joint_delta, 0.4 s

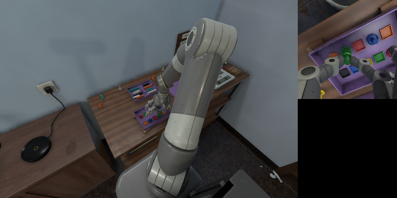R joints 60 33 26 123 -32 34 -84, 418 -253 67, 2 4 -100, 51 86 4, 7, tips 0 -17 176, 30 95 177, 0 14 178, -30 96 176. Torso joints 818. Base. Camera 4 113 843, 54 -36 -76, -55 -83 0

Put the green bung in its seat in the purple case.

R500507498498500497501493t500509497i500500500m500485494r500500500 B500500500
